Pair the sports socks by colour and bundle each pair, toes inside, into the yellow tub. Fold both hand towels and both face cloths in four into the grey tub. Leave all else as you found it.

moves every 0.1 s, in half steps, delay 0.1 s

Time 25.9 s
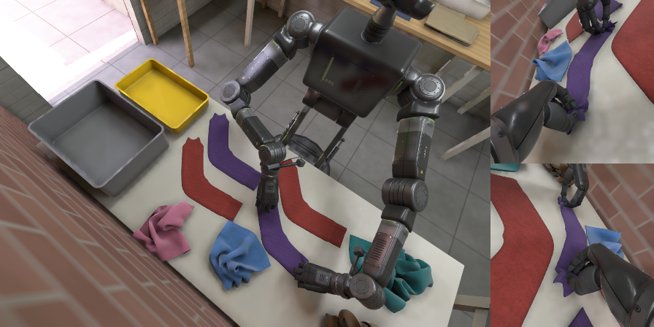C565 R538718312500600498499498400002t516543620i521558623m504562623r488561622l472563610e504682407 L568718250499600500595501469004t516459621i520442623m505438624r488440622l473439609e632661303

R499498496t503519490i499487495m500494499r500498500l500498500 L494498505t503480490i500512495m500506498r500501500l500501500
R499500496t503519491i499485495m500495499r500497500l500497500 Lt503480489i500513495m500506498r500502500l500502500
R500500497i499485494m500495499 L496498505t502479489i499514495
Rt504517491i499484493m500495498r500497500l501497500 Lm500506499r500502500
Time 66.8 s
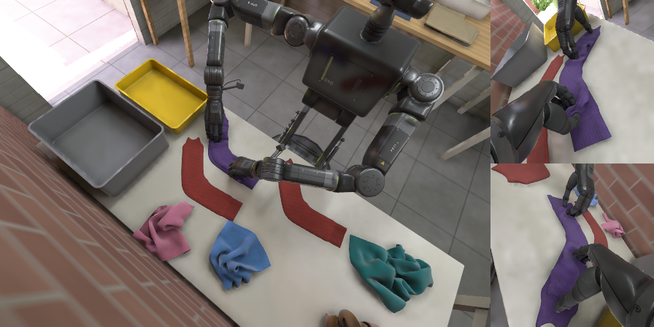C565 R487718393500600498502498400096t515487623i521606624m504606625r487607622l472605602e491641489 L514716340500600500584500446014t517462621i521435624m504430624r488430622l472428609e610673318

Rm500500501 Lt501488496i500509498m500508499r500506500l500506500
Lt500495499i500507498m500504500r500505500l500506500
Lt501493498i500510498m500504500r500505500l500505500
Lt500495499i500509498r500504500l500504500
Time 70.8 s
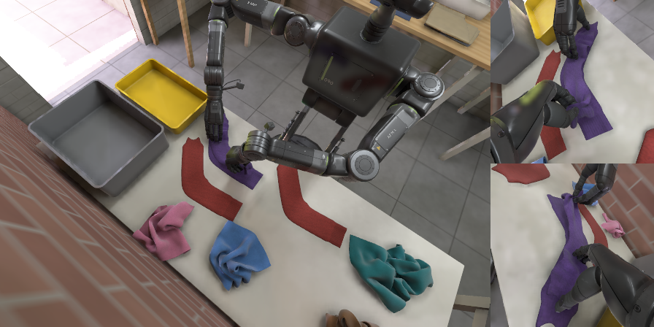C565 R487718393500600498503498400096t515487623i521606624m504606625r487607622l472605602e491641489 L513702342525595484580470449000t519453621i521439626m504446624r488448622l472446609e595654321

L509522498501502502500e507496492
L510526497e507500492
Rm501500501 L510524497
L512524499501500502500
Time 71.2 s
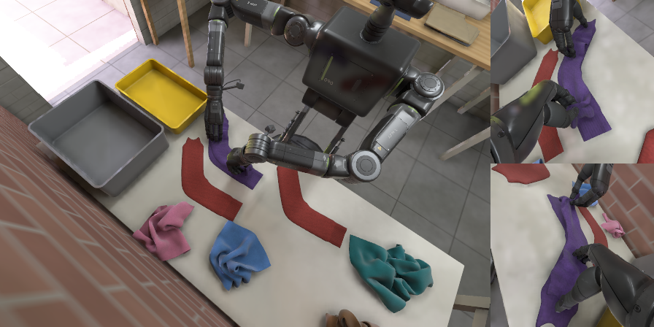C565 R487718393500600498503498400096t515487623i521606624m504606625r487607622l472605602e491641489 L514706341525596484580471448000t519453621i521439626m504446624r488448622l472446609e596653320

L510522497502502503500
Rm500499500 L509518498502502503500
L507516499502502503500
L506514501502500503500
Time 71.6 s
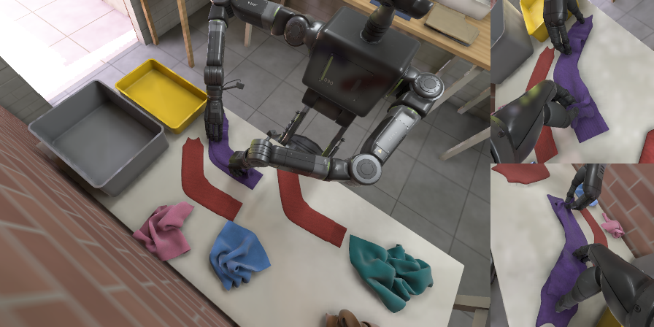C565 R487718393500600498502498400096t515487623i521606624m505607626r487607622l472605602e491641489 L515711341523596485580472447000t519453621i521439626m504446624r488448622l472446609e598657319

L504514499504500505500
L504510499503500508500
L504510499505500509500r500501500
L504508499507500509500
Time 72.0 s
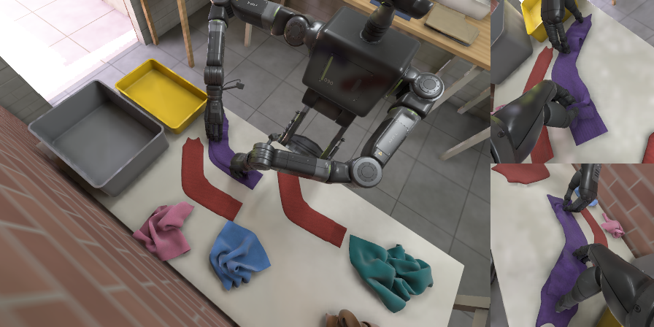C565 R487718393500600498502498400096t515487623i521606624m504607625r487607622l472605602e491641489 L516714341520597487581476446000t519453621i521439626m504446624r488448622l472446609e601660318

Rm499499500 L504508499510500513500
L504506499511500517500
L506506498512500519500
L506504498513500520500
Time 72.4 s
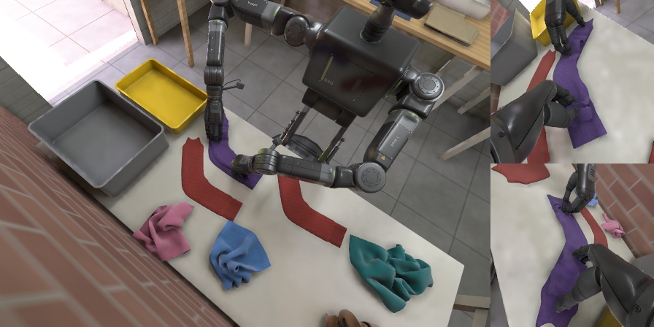C565 R487718393500600498502498400096t515487623i521606624m504606625r487607622l472605602e491641489 L516716341511599493583487445000t519453621i521439626m504446624r488449622l472446609e606664316

Rm500499500 L506504498515500519500t500476487
L506502498510500513500t499483492i499519493m501505498r500498500l500499500
L506502498t497499500i499510497m500499500r500494500l500495500
L506502498t496511503i499503499m500495501r500492500
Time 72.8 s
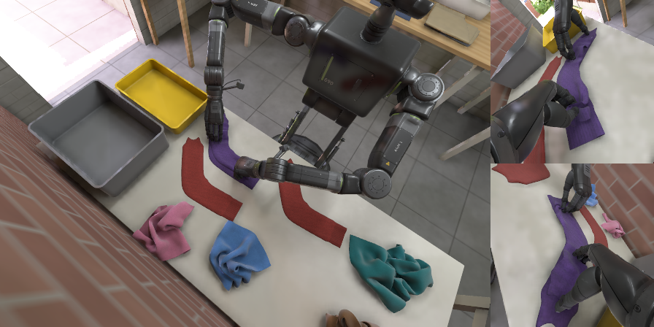C565 R487718393500600498503498400096t515487623i521606624m504606625r487607622l472605602e491641489 L516717341498600501583502445000t519453621i522438627m504446625r488449622l472446609e613669314

L508502497t495512503i499504499m500496501l500494500
L509500495t496516502i500500498m500493500r500494500l500494500
L509500495t497510501i500501499m500496500r500498500l500496500
L506500495t498513500i500496499m500492500r500495500l500494500
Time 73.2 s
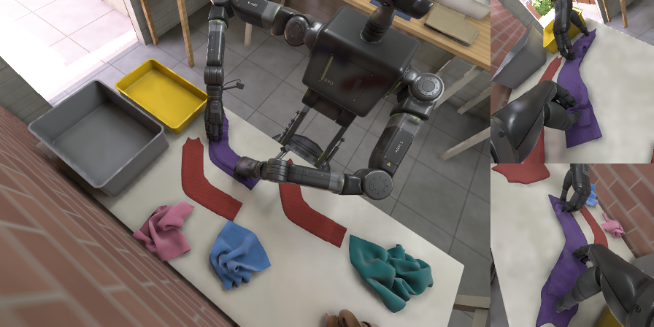C565 R487718393500600498502498400096t515487623i521606624m504607625r487607622l472605602e491641489 L517717341497600501583503445009t515464624i521440626m504441625r488441622l472439609e614670314

L506500495t499509500r500497500l500496500
L508500497t499511500i500493499m500491500r500494500l500494500
L508500497t500508500i500493500m500493500
L508500497t501509500i500492500m501492500r500494500l500495500
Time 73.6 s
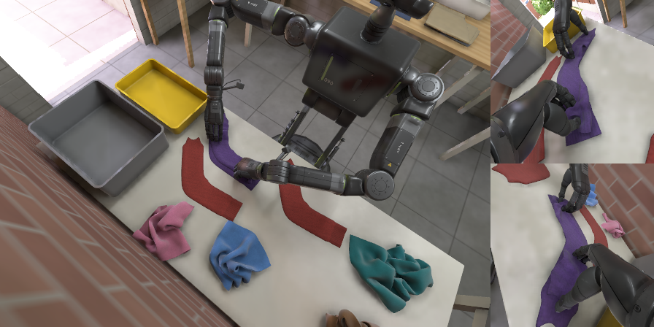C565 R487718393500600498503498400096t515487623i521606624m504607625r487607622l472605602e491641489 L518717340498600501583503445026t513475624i521435625m504433625r488436622l472433610e615670313

Rm500499501 L506498495t501509500m501492500r500494500l500494500
L508498497t501508500i500496501m500493500
L508500497t501508500i500496501m500493500r500495500l500495500
L506500495t501505500i500498500m500497500
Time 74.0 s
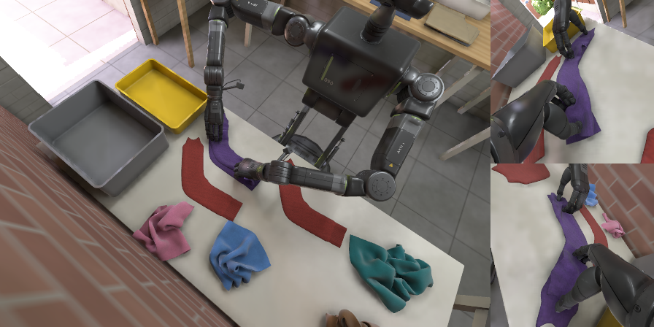C565 R487718393500600498502498400096t515487623i521606624m504607626r487607622l472605602e491641489 L519717339498600501583502445043t514483624i521427625m505424625r488428622l472426610e616670313

L506500495t501503500i500499500m500497500r500499500l501500500
L508500497t500500501m500500501l501500500
L508500497i500495500r500495500l500494500
Rm500498500 L506500495i500495500m499500501r500494500
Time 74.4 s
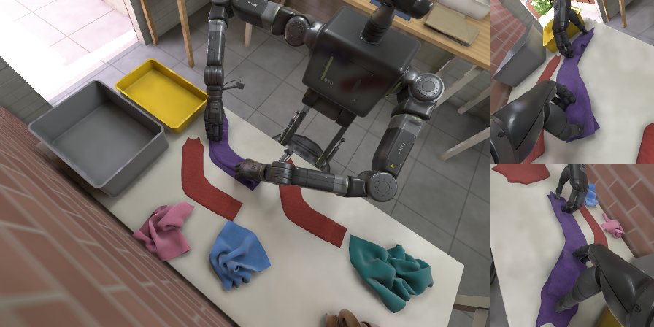C565 R487718393500600498502498400096t515487623i521606624m504607626r487607622l472605602e491641489 L520717339498600501583503445048t515485624i521425625m505420625r488426622l473424610e617670312

L506500495t500504501i500493500m499499500r500494500l500494500
L508500497t500506500i500494500m499498500r500496500l500496500
L509500495t500506500i500498500r500498500l500499500
L509500495t500510500i500498500m500495500r500496500l500497500
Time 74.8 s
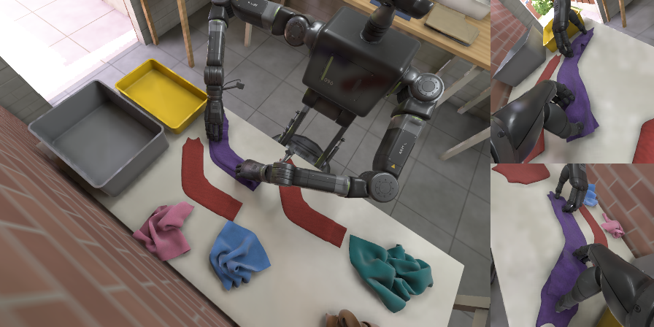C565 R487718393500600498503498400096t515487623i521606624m504606625r487607622l472605602e491641489 L521717338498600501583503445051t515485625i521418625m504419626r488419622l472416610e618670312

L506498495t500510500
L506486495t500509500m501496499
L506472495e504482489
L508462497m500501500e503478488
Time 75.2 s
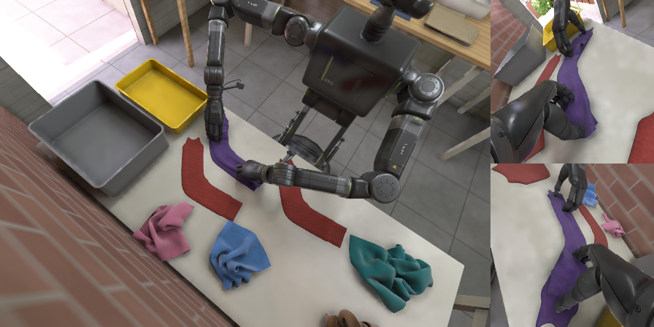C565 R487718393500600498503498400096t515487623i521606624m504606625r487607622l472605602e491641489 L522716337498600501583502445063t515493625i521416625m504415625r488416622l472413610e619669311

Rm500499500 L506462498t500495500i500502500r500504500l500504500e503480490
L506460495t501485500i500507500m500504500r500505500l500505500
L506462495t500498500i500499500m500501500r500499500l500499499
L508462497t500501500i500497500
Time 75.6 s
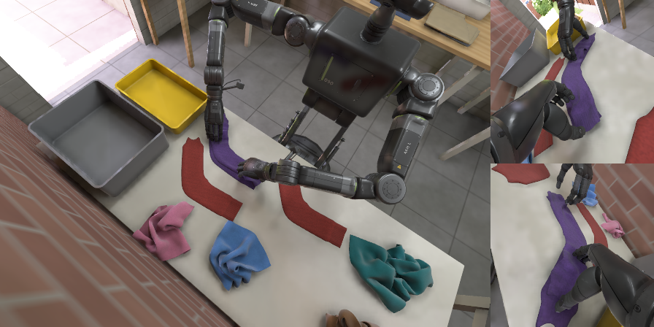C565 R487718393500600498503498400096t515487623i521606624m504606625r487607622l472605602e491641489 L523709336498600501583503445058t515490625i521418625m504416625r488419622l472417610e620665309

L506464498
L504476499
hold
hold
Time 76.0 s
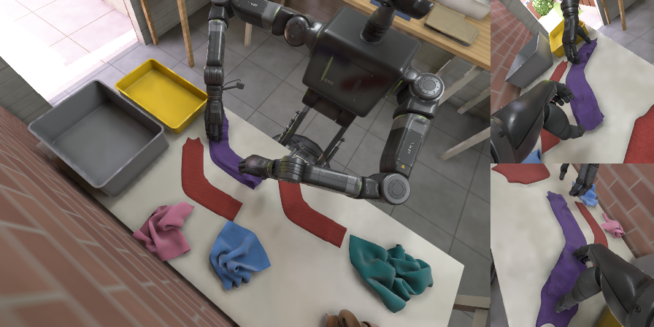C565 R487718393500600498503498400096t515487623i521606624m504606625r487607622l472605602e491641489 L524703336498600501583503445060t515491625i521416625m504416625r488415622l472414609e620662308

hold
R503478500 L499492508t500502500i500498500m500498500r500498500l501500501
R501458502 L495486516t500503500i500497500m500497500r500497500l500497500
R498448501 L492484522t500503500m500497500r500497500
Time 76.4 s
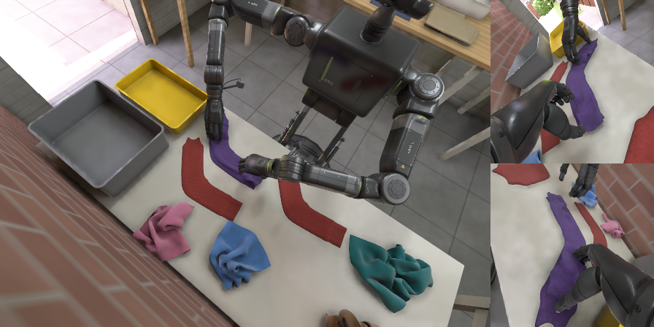C565 R487715393500600498502498400096t515487623i521606624m504606625r487607622l472605602e491640490 L524702337498600501583503445062t515492625i521415625m504415625r487414622l473413609e620662308

R500450503m500501500 L491486525t500503500i500498500m500497500r500497500l500497499
R500450503 L490486526t500503500i500498500m500497500r500497500l500497499
R497450502 L488488527i500497500m500497500l501499500
R491450505 L488490530500498500500t500503500i500496500m500497500r500497500l501499500
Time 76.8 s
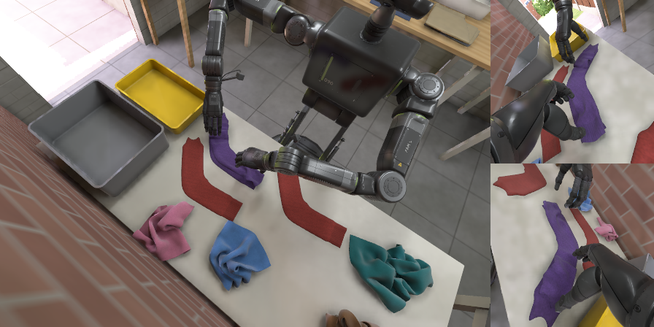C565 R486705394500600499502499400096t515487623i521606624m504606625r487607622l472605602e492635492 L521699342498600501583503445069t515495625i521412625m504411625r487411622l472409608e616661309

R483450511500502500500 L486492531500494500500t500503500m500497500r500497500l500498499
R469448516500504500500 L484490535500490500500t500504500i500497500m500496500r500496500l499496499
R457446523500506500500 L484492538500488500500i500497500
R447446526500508500500 L482492542500484500500t500504500i500496500m500497500r500497500l499495498
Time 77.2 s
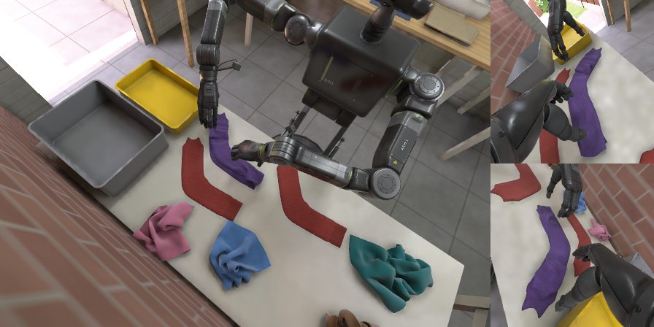C565 R481695396500600499501499400096t515487623i521606624m504606625r487607622l472605602e494630494 L517698348498600501586502449077t515499625i521408625m504407625r487407622l472407608e612660311

R441448528500508500500 L480494543499482498500m500497500r500497500e469486516
R436450532503510500500e509490508 L479492544499480498500t500504500i500497500m500496500r500496500l500497498
R433452534503510500500e507500509 L477494546499478498500i500497500l500497499
R433456534503510500500e504502505 L478496547499476498500t500503500i500496500m500496500r500496500l500497498
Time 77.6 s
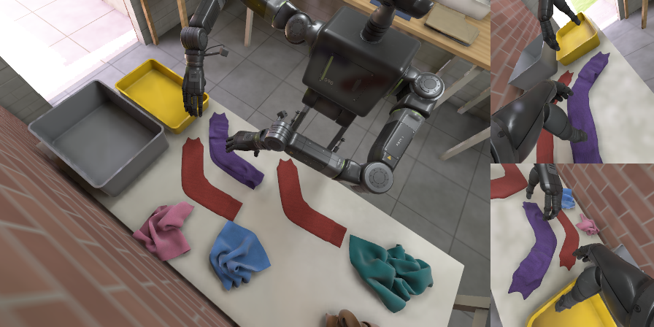C565 R468684402500600499494499400096t515487623i521606624m504606625r487607622l472605602e497625497 L512697357499600501592501461085t515503625i521403625m504403625r487403622l472403606e606658314

R433462532500510500500 L477494548498478501500t500503500l501499500
R439470529500508500500 L478496547498480501500t500503500i500497500m500496500r500496500l500498499
R447474526501508502500 L477496546500482500500t500503500l500498499e459482529
R453478524501508502500 L475500550500484500500i500498500l500497499e455462530
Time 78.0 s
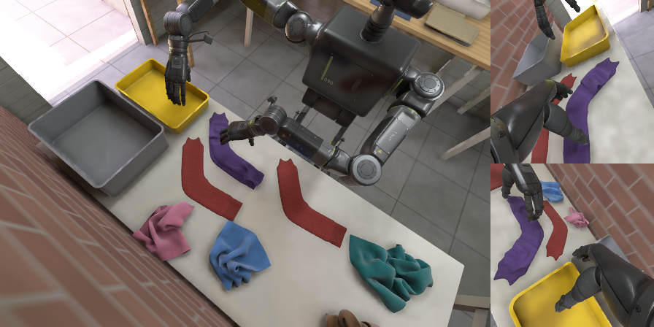C565 R454677408500600499488499401096t515487623i521606624m504606625r487607622l472605602e497625497 L507696367500600500597500476094t515507624i521398625m504399625r487398622l472400605e598657319

R454482523500506500500 L472502552500486500500t500502500m500498500r500498500e454466536
R454484523500506500500 L470508559500486500500e454486548
R454488523501506502500 L468512563501484502500t500501500i500499500m500498500l500499499e453500557
R454486523501506502500 L465516565500484503500e455508566
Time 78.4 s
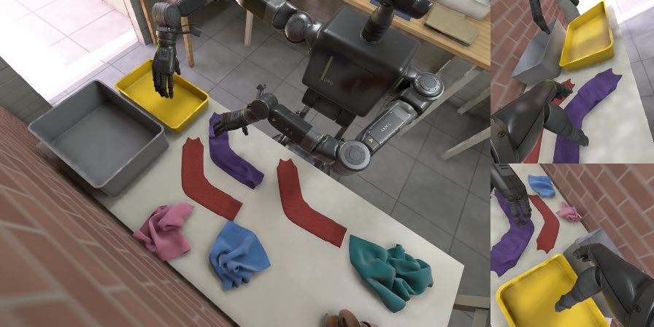C565 R444674413500600499483500401096t515487623i521606624m504606625r487607622l472605602e496628496 L500698379500600500599500487096t515510624i521397625m504397625r487396622l472399604e589652326

R459488522500506500500 L465518565500484503500t500501500r500499500l500497498e456510570
R460488521500506500500 L466522564500486503500i500498499l499496498
R462490519 L472520555500488503500t500502499m500499500r500498500
R467490516501504502500 L485512529498492501500e481498540
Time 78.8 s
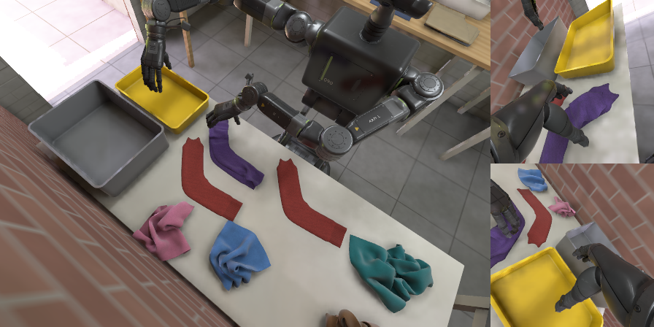C565 R434673418501600500479500402096t515487623i521606624m504606625r487607622l472605602e494631494 L492702392499600500600501498096t515510624i521398626m504396625r487395622l472398604e580653339

R476492511501504502500 L497504510i500496499
R488494507
L504496499501500502500
hold
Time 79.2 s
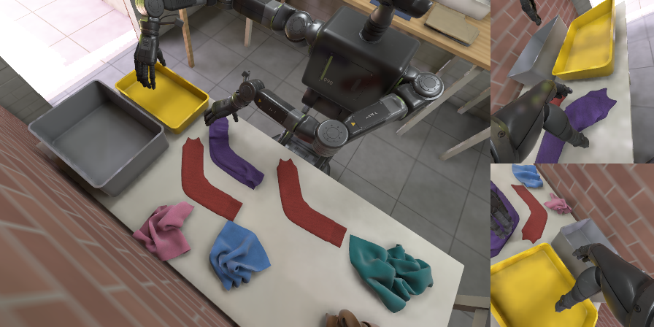C565 R429671420500600500477500403096t515487623i521606624m504606625r487607622l472605602e492634491 L491703394499600499600501500096t515512623i521396625m504395625r487394622l472396603e578653344

L502498499
hold
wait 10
R503496498 L504498499 B500499500
R506496495 L506498495 B500498500
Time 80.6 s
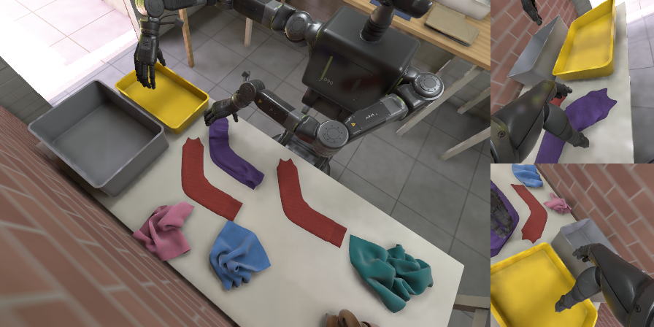C565 R429671420500600500477500403096t515487623i521606624m504606625r487607622l472605602e492634491 L491703394499600500600501500096t515512623i521396625m504395625r487394622l472396603e578653344

R508498494 L508498494 B499496500
R509498493 L509498493 B499495500
R513498490 L513498490 B499493500
R516498488 L515498486 B499492500
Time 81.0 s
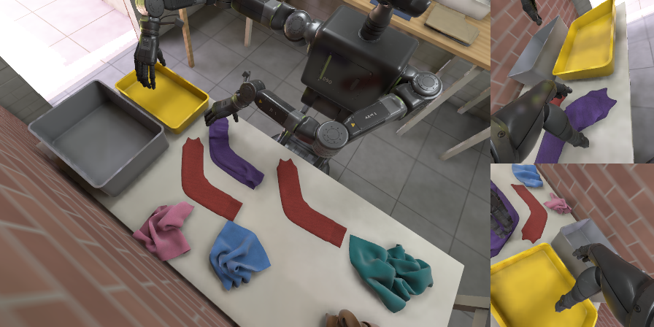C565 R429671420500600500477500403096t515487623i521606624m504606625r487607622l472605602e491634493 L491703394499600500600501500096t515512623i521396625m504395625r487394622l472396603e578654343

R516498485 L516498485 B499491500
R518498484 L518498484 B499490500
R520496480 L519498482 B498488500
R522496480 L521498481 B498487500
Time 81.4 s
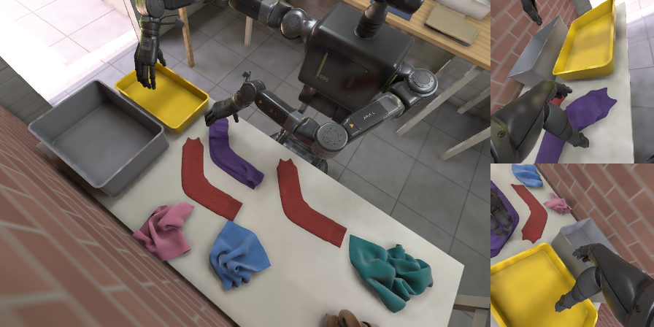C565 R430671420500600500477500403096t515487623i521606624m504606625r487607622l472605602e489633495 L491703394498600500600502500096t515512623i521396625m504395625r487394622l472396603e577654342

R522498480 L521498481 B498486500
R524498479 L524498479 B498486499
R524498476 L526498475 B498485499
R526496475 L526498475 B498484500
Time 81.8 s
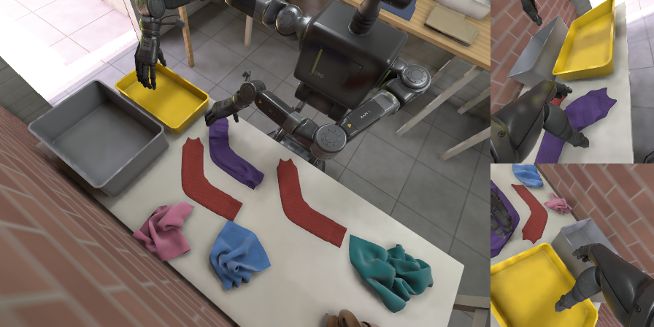C565 R430672420500600500477500403096t515487623i521606624m504606625r487607622l472605602e485633500 L491703394498600500600502500096t515512623i521396625m504395625r487394622l472396603e577655341

R526496475 L526498475e516494475 B498484500
R526498475 L527498476 B498484500
R529498475 L528496473 B498483500
R529496472 L527498473 B498482500
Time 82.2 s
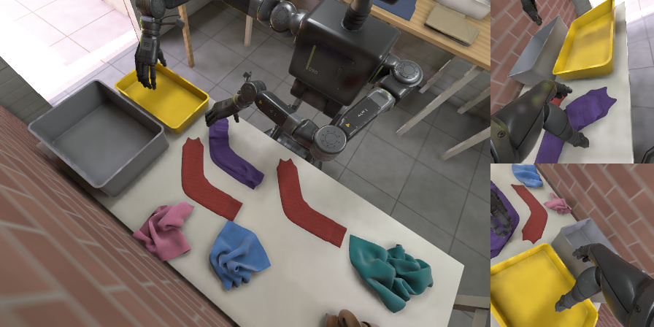C565 R430671419500600500477500403096t515487623i521606624m504606625r487607622l472605602e480633504 L492703394498600500600502500096t515512623i521396625m504395625r487394622l472396603e576654340

R529498472 L527498473 B498482500
R527498473 L529498475 B497483500
R529496475 L527498473 B497483500
R530496474 L527498473 B498483499
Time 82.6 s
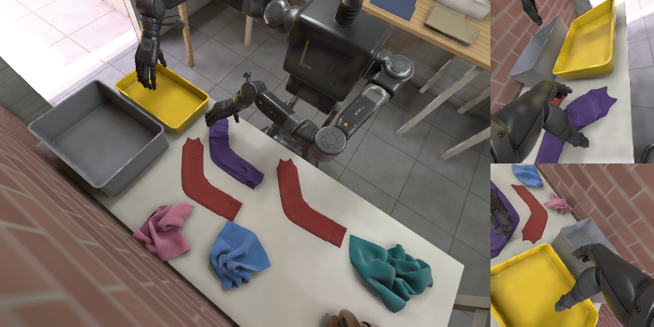C565 R430672419500600500477500403096t515487623i521606624m504606625r487607622l472605602e474635508 L492703394498600500600502500096t515512623i521396625m504395625r487394622l472396603e576655339

R529496475 L527498476 B498483499
R524498476 L524498476 B498484500
R524498476 L526498475 B498484500
R524498476 L526498477 B498486500
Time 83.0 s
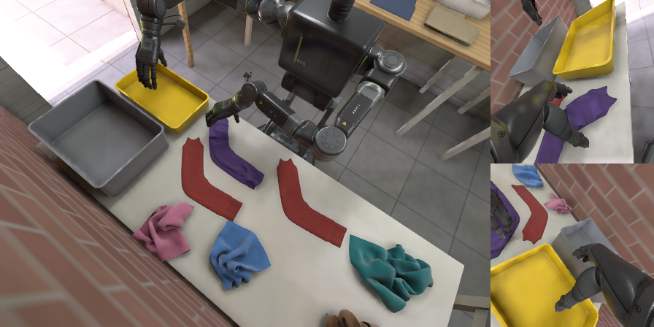C565 R431671419500600500477500403096t515487623i521606624m504606625r487607622l472605602e467637512 L492703393498600500600502500096t515512623i521396625m504395625r487394622l472396603e576655340

R524496479 L522498480e518492484 B498486500
R524496479 L522498480 B498487500
R521498481 L519498482 B498488500
R518498484 L519498485 B499489500
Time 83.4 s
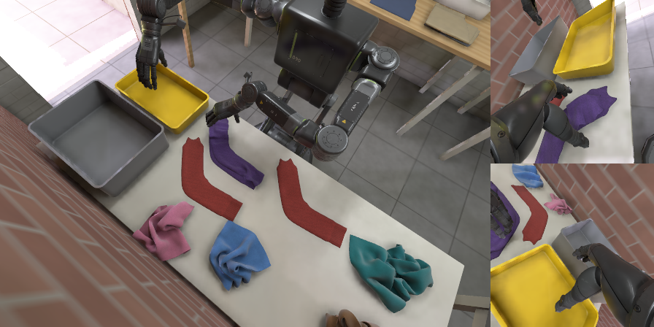C565 R431671419500600500477500403096t515487623i521606624m504606625r487607622l472605602e462639513 L492703393498600500600502500096t515512623i521396625m504395625r487394622l472396603e577654340

R517496486 L518498484 B499490500
R515498486 L515498486 B499491500
R513498487 L514498489 B499493500
R511496491 L511498491 B499494500
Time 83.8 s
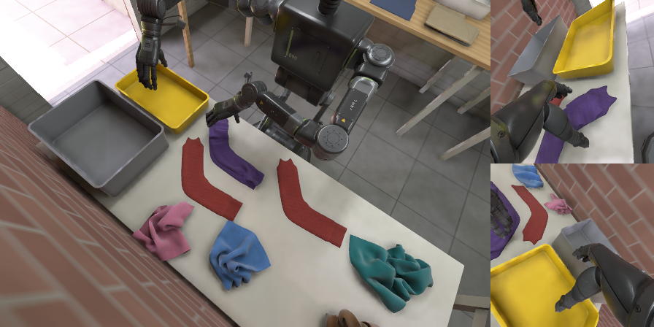C565 R431672419500600500477500403096t515487623i521606624m504606625r487607622l472605602e458641514 L492703393498600500600502500096t515512623i521396625m504395625r487394622l472396603e578654340

R511496494 L509498493 B499496500
R509496495 B499497500
L506498498
R503498498
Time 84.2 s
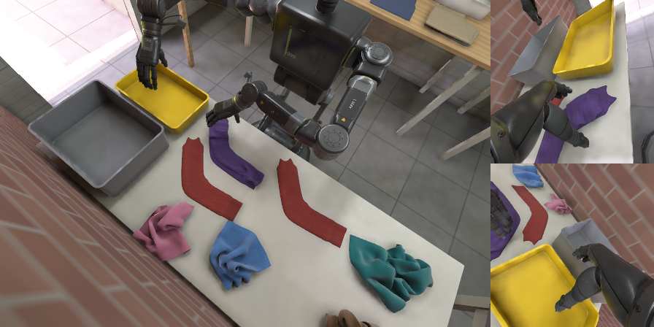C565 R431671419500600500477500403096t515487623i521606624m504606625r487607622l472605602e456642515 L492703393499600500600501500096t515512623i521396625m504395625r487394622l472396603e578654341

hold
hold
hold
hold
hold
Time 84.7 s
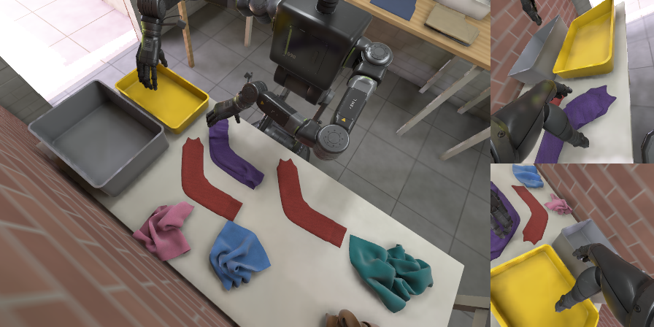C565 R431671419500600500477500403096t515487623i521606624m504606625r487607622l472605602e456642515 L493703393499600500600501500096t515512623i521396625m504395625r487394622l472396603e578654341

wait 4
L494504512500498500500t500498501i500501500m500502500r500503500l500501501
L486510521500496500500t501500500i500498499m500499500r500499500l500499499
L483512526500496500500r500499500l500499499
L483512524500496503500
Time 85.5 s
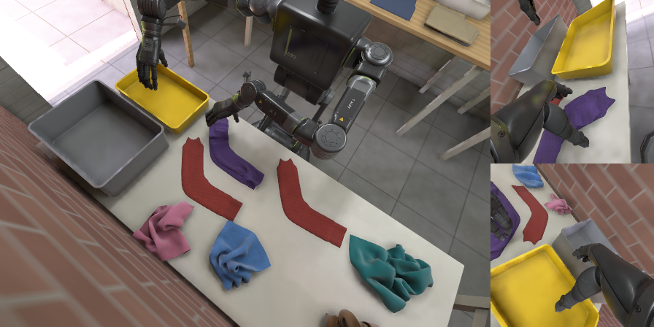C565 R431671419500600500477500403096t515487623i521606624m504606625r487607622l472605602e456642515 L491705395499600500600501501096t515511623i521399626m504396625r487395622l472397603e576655343

L487512523t500501500i500496499l501501501
L491512517500498500500
L493512513500498500500l500500501
L496514508l500499499
